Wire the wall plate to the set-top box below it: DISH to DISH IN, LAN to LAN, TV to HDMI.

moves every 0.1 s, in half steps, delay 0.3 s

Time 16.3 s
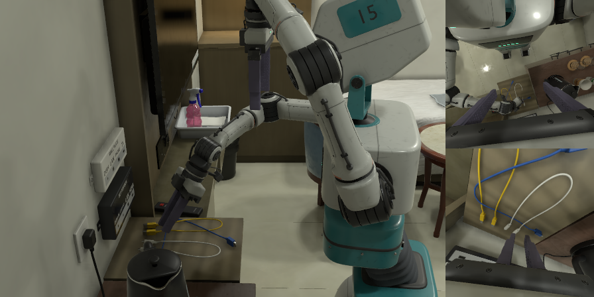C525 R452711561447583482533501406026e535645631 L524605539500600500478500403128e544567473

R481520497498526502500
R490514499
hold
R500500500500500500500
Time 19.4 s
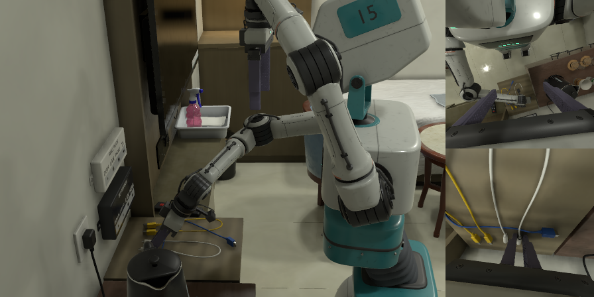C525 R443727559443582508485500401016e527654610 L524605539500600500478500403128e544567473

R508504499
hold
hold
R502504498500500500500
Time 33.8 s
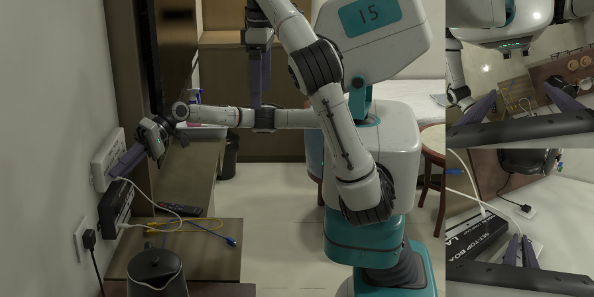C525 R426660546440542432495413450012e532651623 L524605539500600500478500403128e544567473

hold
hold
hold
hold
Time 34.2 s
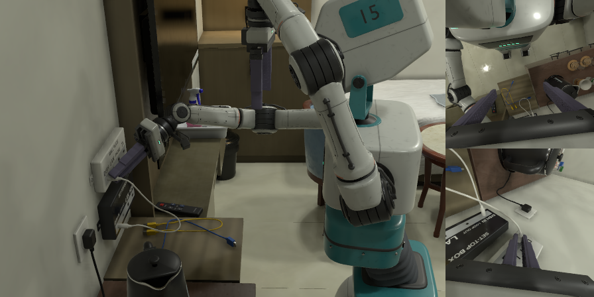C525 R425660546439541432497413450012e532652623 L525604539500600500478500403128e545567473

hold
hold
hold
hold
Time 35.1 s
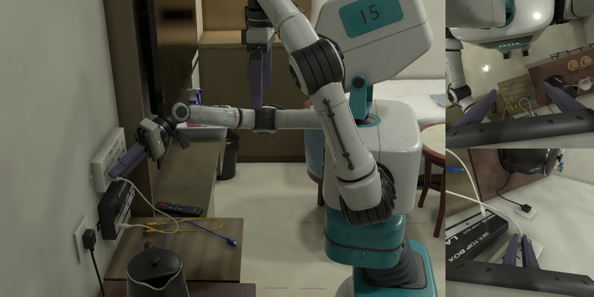C525 R425660546439541432497413450012e531652623 L525604539500600500478500403128e544567473

hold
hold
R502500500500500500516
hold
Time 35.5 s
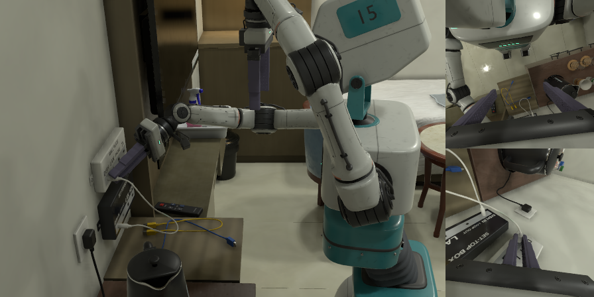C525 R425660546439541433497413450012e532652624 L524605539500600500478500403128e544567473

hold
hold
R503498504
R512492514
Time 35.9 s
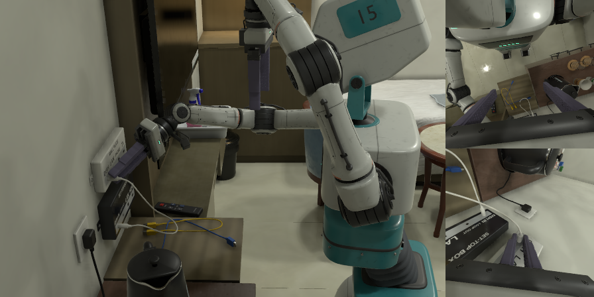C525 R426660546439541432497413450027e532652624 L524605539500600500478500403128e544567473

R528484526
R554486539e539498563
R577494546500498500500
R590514550508490501500
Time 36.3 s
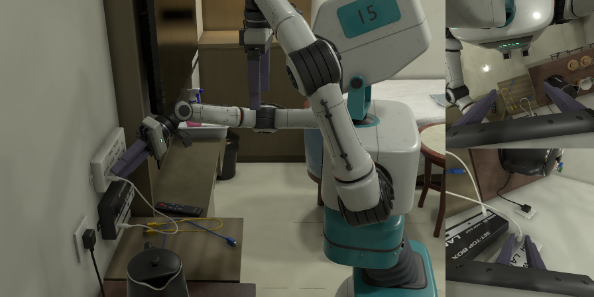C525 R428659549439541433497413450028e533652626 L524605539500600500478500403128e544567473

R594536547521478503504
R583550541531464508500
R567562533540454513500
R554570525543450520500
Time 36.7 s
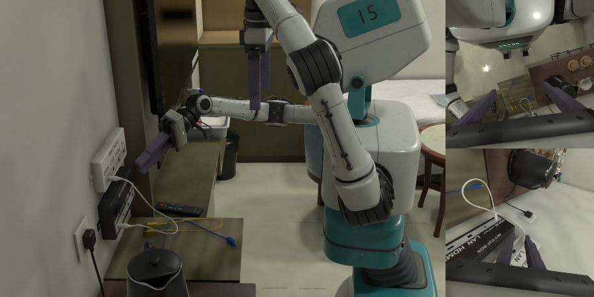C525 R444659559441543432500416446028e543653641 L524605539500600500478500403128e544567473

R546576522542448524500
R535580517536448527500e508518501
R528582510533450532500e506520499
R519584503527450537500e503528493
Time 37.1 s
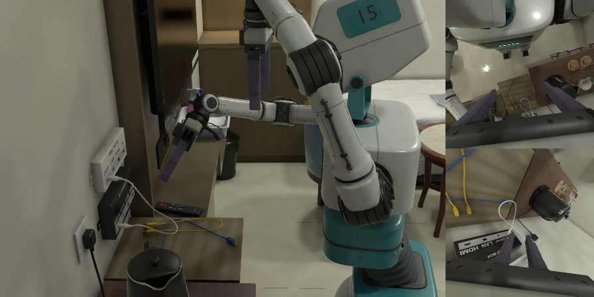C525 R458673566457558430531437429032e550655647 L524605539500600500478500403128e544567473

R512584496524448539500
R503582490518448542500
R494580485514448542500
R484582472510454539500
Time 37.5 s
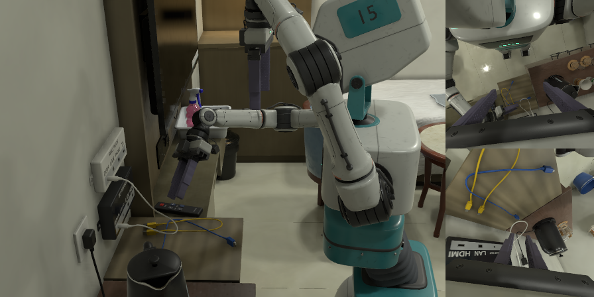C525 R463689568468564430565462435032e552661647 L524605539500600500478500403128e544567473

R472582460506464531500
R465568454503480520500
R466548456501492508500
R471530464
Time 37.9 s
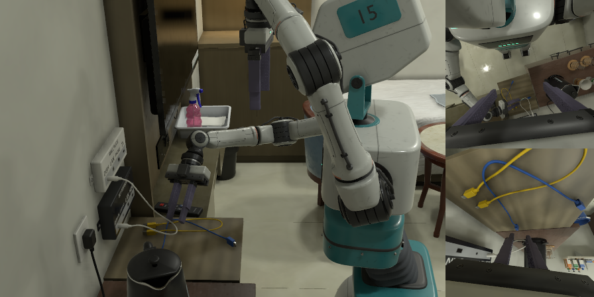C525 R461709563476562425594494466032e549670639 L524605539500600500478500403128e545567473

R478518473
R488508488
hold
hold
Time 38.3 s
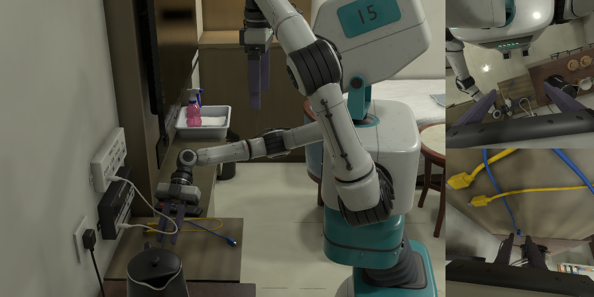C525 R455719554478561424596500472032e542675627 L524605539500600500478500403128e545567473

R500500500
R500502498500500500497
R496508484500498500500
R492514469500496500500
R490518459502494500500
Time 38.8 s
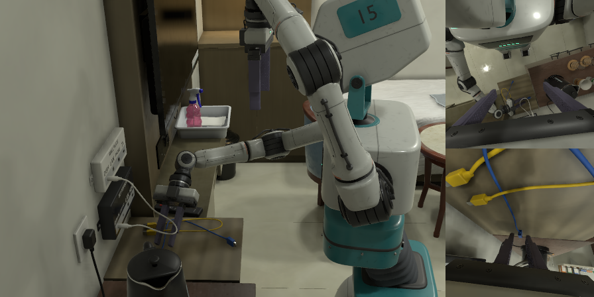C525 R454719553478561424596500472032e541675625 L524605539500600500478500403128e544567473

R490518461502494500500
R494518469e484494472
R495518477
R496518484
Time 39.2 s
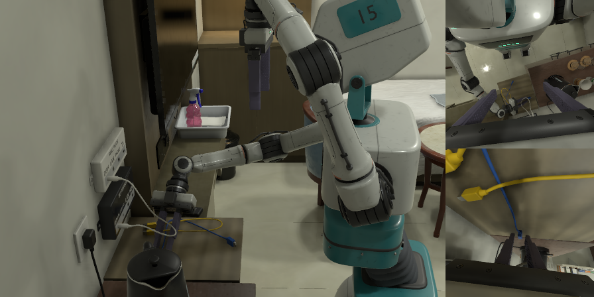C525 R453722547480561424597500475029e538675619 L524605539500600500478500403128e544567473

R497516490500500500472
hold
R500504498
hold
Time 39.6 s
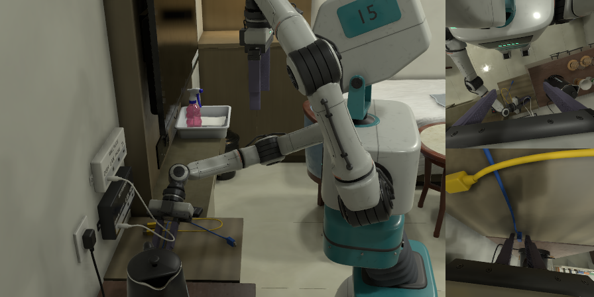C525 R451726542481562424597500476029e536674614 L524605539500600500478500403128e544567473

hold
hold
hold
hold
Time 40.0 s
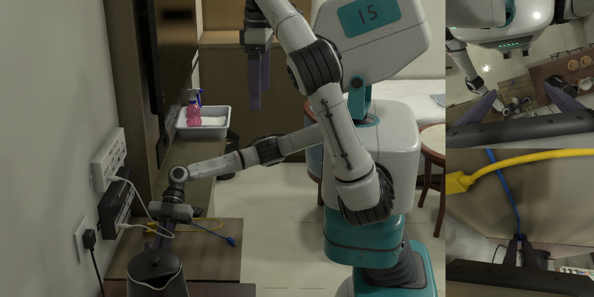C525 R451726541481561423597500476011e536675613 L524605539500600500478500403128e544567473

R517494504500498500500
R536486509500496500500
R557482518500486500500
R578486521500476500500
R586490524500470498500
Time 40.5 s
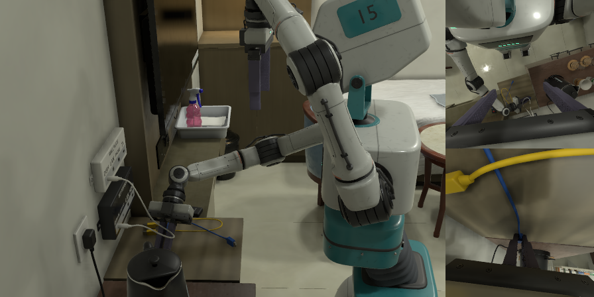C525 R451726541481562423597500476011e536675615 L524605539500600500478500403128e544567473

R588494526500468498500
R588500526498466498500
R584504524498466500500e520500527
R574506520500470500500e515498522
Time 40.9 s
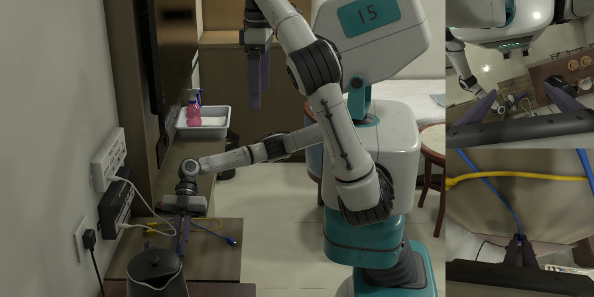C525 R467723546492562422600500491011e543677625 L524605539500600500478500403128e544567473

R557510516500478498500e512500516
R540514511500488498500e512506510
R523514507
R510508503
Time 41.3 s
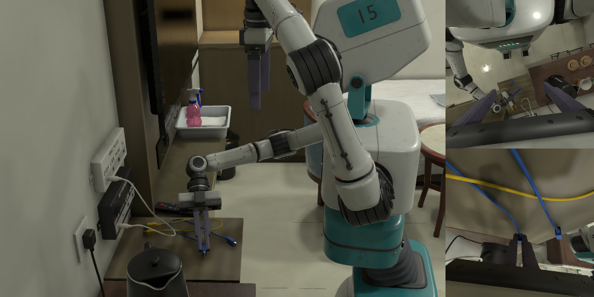C525 R485724551511562422599501514011e548678632 L524605539500600500478500403128e544567473

hold
hold
hold
R500500500500500500515
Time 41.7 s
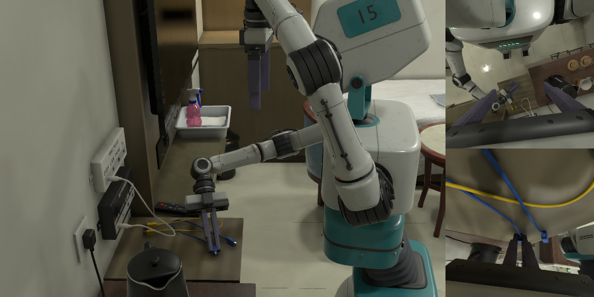C525 R491726553515562423598500519011e550679634 L524605539500600500478500403128e544567473

hold
hold
hold
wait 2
R497494508
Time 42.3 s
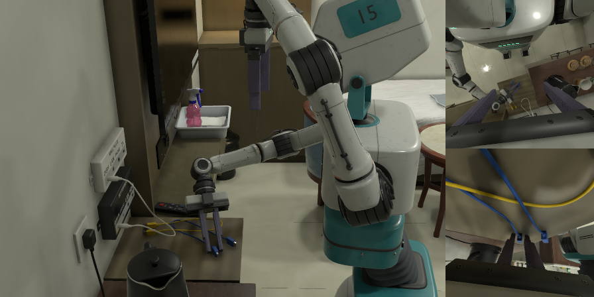C525 R491726553515562423598500519026e550679634 L524605539500600500478500403128e544567473

R495482523
R481470539500504500500
R461460552502514500500
R447460552504532499500
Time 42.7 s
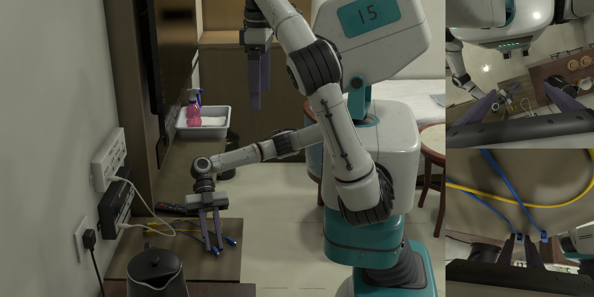C525 R491725554515562423598500519026e550679634 L524605539500600500478500403128e544567473

R443468542506550501500
R441476537506562501500
R438480533506568499500e536482541
R436484531508568497500
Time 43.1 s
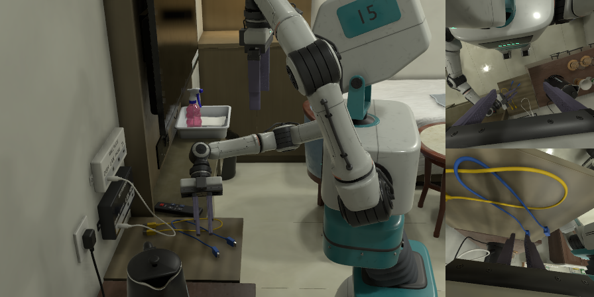C525 R484718563506563422600500507026e551675639 L524605539500600500478500403128e544567473

R434484532508568497500
R434486532506568497500
R435488529503566495500
R437492527503566493500
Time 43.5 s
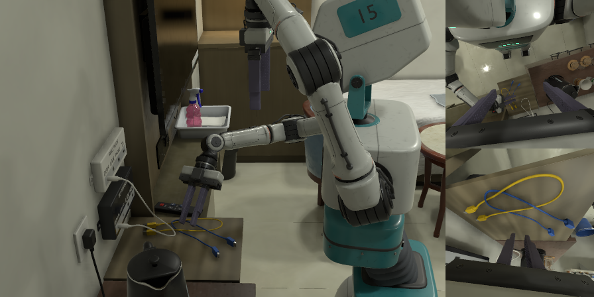C525 R470714571470567432591500460026e559671647 L524605539500600500478500403128e544567473

R441496526503568493500
R447498524503568495500
R452504521503564495500
R462510517501552496500
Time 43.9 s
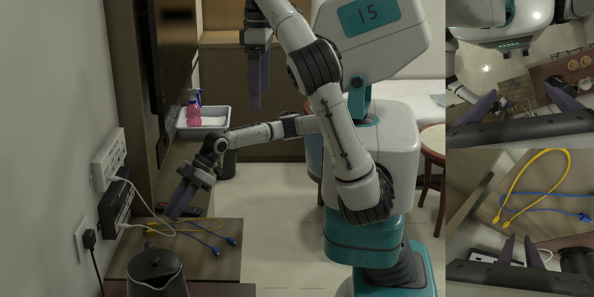C525 R454711578442571461556500417026e557668647 L524605539500600500478500403128e544567473

R475518512502534498500
R487518508502516498500
R495512505500506500500
R498502502
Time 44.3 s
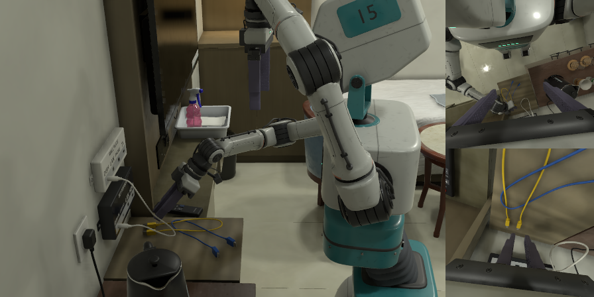C525 R445712581434574488517500401026e548670638 L524605539500600500478500403128e544567473

hold
hold
R494514499500504500500
R488528498500508500500
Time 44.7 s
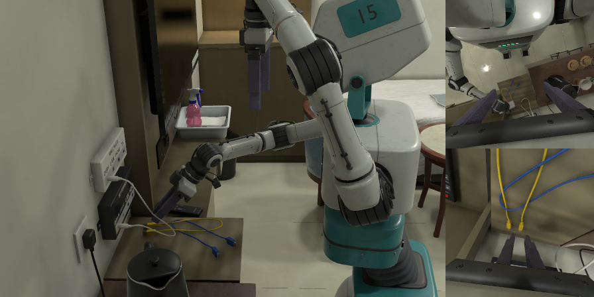C525 R444714582433574492512500401026e547672635 L524605539500600500478500403128e544567473

R487540496500508498500
R490542497500506500500
R494538499500504500500
R498528500
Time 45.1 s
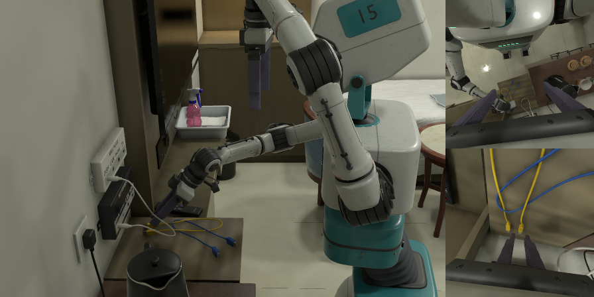C525 R443717582433574494509500400026e546673633 L524605539500600500478500403128e544567473

R500518500
R502514500500500500474
R500508500
hold
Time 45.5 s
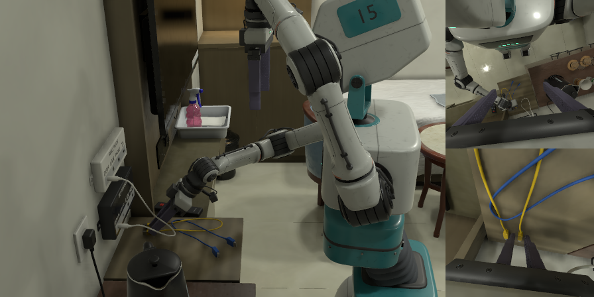C525 R441726582433575496506500400026e546676630 L524605539500600500478500403128e544567473

hold
hold
hold
hold
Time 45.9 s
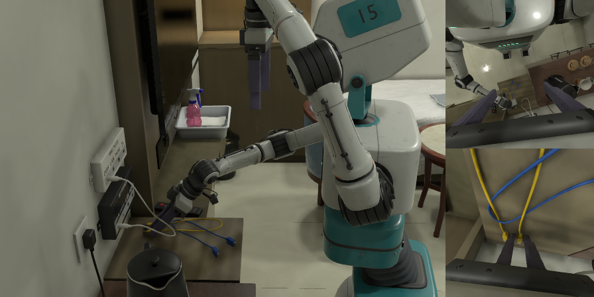C525 R441727582433574496506500400015e546677630 L524605539500600500478500403128e544567473

hold
R500484500e495488507
R502462500498500500500
R505436495484500498500
R509424493465502499500
R511436490449504497500
